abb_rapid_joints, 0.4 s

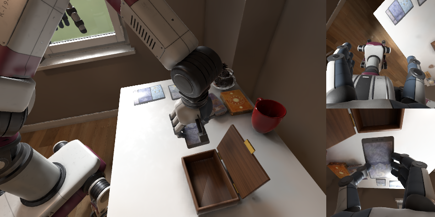R joints 156 6 -58 112 -115 57 -57, 480 -520 120, 19 14 -97, -75 66 -5, 47, tips 0 -32 145, 23 33 147, 0 32 147, -23 33 146. L joints 153 5 93 88 130 97 -3, 456 -69 374, 0 0 -100, 0 -100 0, 126, tips 0 76 145, 23 -74 147, 0 -74 147, -23 -74 147. Torso joints 90. Camera 209 -676 512, 50 50 -70, 61 -78 -12
T_ROB_R: MoveAbsJ [155.9,6.2,-58.2,111.6,-114.8,57.3,-57.2], vmax, fine, tool0;
T_ROB_R: g_MoveTo 46.7;
T_ROB_R: Set_thumb [0.0,-32.3,145.1];
T_ROB_R: Set_index [23.0,33.0,146.6];
T_ROB_R: Set_middle [0.0,32.0,146.6];
T_ROB_R: Set_ring [-23.0,33.0,146.5];
T_ROB_L: MoveAbsJ [153.2,5.0,93.5,87.9,129.7,97.2,-3.3], vmax, fine, tool0;
T_ROB_L: g_MoveTo 126.1;
T_ROB_L: Set_thumb [0.0,75.7,144.9];
T_ROB_L: Set_index [23.0,-74.0,146.6];
T_ROB_L: Set_middle [0.0,-74.0,146.6];
T_ROB_L: Set_ring [-23.0,-74.0,146.6];
Set_torso [89.6];

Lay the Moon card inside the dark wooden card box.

T_ROB_R: MoveAbsJ [154.3,18.4,-69.2,106.5,-114.3,65.5,-69.7], vmax, fine, tool0;
T_ROB_R: g_MoveTo 31.8;
T_ROB_R: Set_thumb [0.0,-22.6,143.2];
T_ROB_R: Set_index [23.0,28.4,145.8];
T_ROB_R: Set_middle [0.0,27.6,145.7];
T_ROB_R: Set_ring [-23.0,28.5,145.5];
T_ROB_L: MoveAbsJ [153.5,5.1,93.7,87.9,129.8,97.4,-3.1], vmax, fine, tool0;
Set_torso [88.3];
